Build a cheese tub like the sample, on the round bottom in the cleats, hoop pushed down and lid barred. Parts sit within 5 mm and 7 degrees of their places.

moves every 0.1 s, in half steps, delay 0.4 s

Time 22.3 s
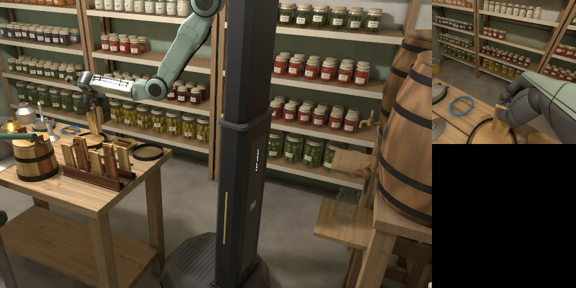C527 R342663662462591518530494595003t520544648i531566650m509567650r487551568e442613603

R505506513504500499500
R506504509504500499500
R506502509504500499500
R504506507
R501510504
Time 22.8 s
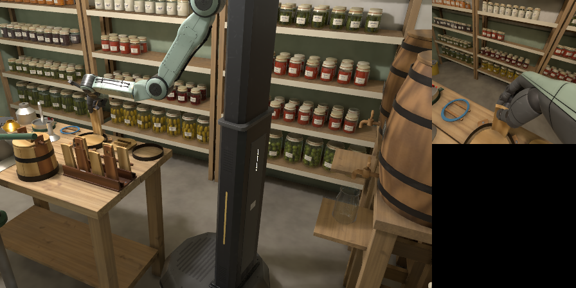C527 R344667668462590521531491595003t520544648i531566650m509567650r487551568e443613605

R500514502
R500518502
R500516500
R502512500
R502506500
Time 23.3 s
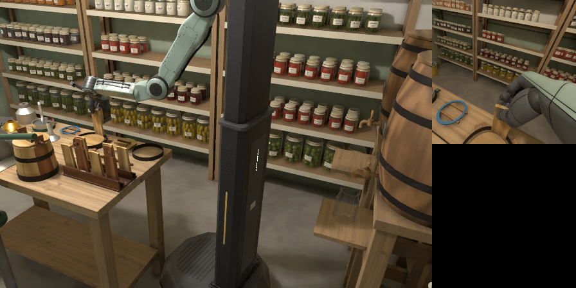C527 R345668670463590523531489594003t520544648i531566650m509567650r487551568e443613605

hold
R500502500t502515495m498491495
hold
Rt502514496i498492497m499492496
Rt501506499i499496499m500496499
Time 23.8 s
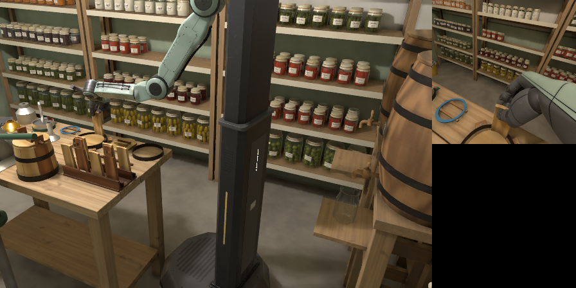C527 R345672671463590523531489594003t520544648i531566650m509567650r487551568e443613606

Rt500500499i501500500m501500500
Rt500500499i500501500m501501500
Rt500500499m501501500
Rt500499500i499501500m500501500
Ri500502500m500502500
Rt500495501i500506500m500507500r500499502
Rm500506500r500498506
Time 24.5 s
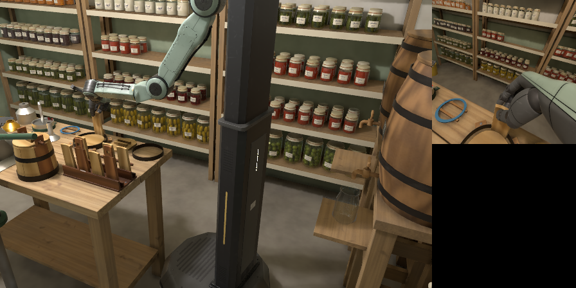C527 R345672670463590523531489594006t520542648i531567651m508567650r487551568e443613606

Rr500499506
Rt499500500r500499507
Rr500499506
Ri500500499r500499505
hold
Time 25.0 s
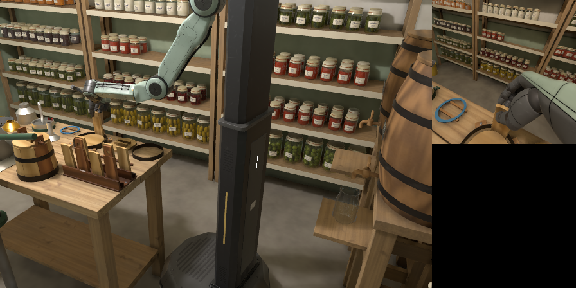C527 R345672671463590523531489594017t520538649i530573651m509574650r487550572e443613606

hold
hold
R500490500t500497500i500504500m499503500
R500478500t500496500m499504500
R501466496
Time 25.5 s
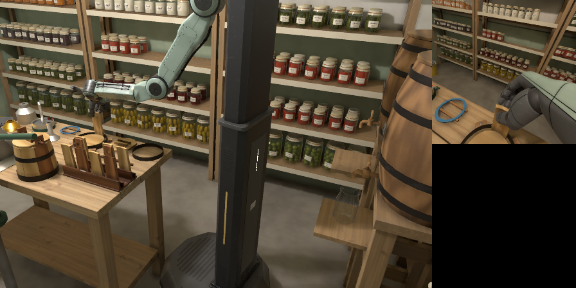C527 R345672671463590523531489594017t519538649i530574650m509575650r487549579e442613606

R501458487m500501500
R505462466498502500500
R506474441
R510486420498502500500
R511494406496502501500
